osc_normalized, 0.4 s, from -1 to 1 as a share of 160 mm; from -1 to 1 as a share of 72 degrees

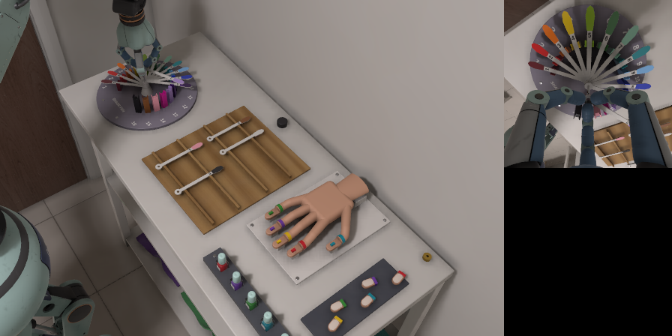R 480 303 892, 1 0 -100, 57 -82 0, 10, tips 0 -13 133, 11 7 133, -11 6 133. Base. Camera 78 -766 1829, 37 52 -77, 82 -57 0

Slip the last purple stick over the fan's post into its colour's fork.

[-0.001, -0.008, -0.019, -0.011, -0.008, -0.007, 1.00, 0.000, 0.000, 0.000, 0.000, 0.000, 0.000, 0.000, 0.000, 0.000, 0.000, 0.000, 0.000]
